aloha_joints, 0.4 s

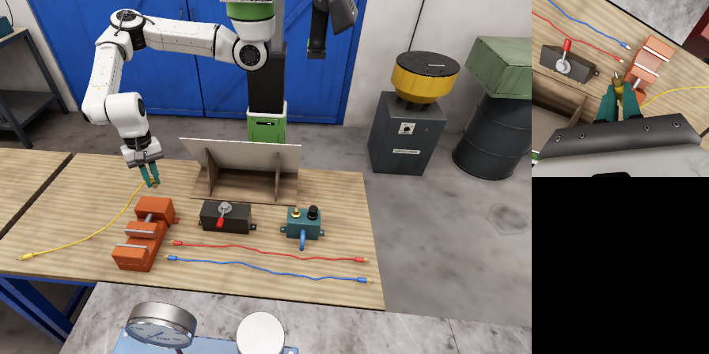R joints 89 100 -104 105 -81 67 -25, 698 -249 277, 11 7 -99, 61 -79 1, 14. Torso joints 588. Base. Camera 1309 155 900, -73 -9 -68, -11 99 -1
[1.559, 1.745, -1.819, 1.835, -1.416, 1.161, -0.433, 0.15, 0.588, 0.000, 0.000, 0.000]

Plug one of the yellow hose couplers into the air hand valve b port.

[1.691, 1.733, -1.896, 2.064, -1.553, 1.088, -0.073, 0.00, 0.588, 0.000, 0.000, 0.000]
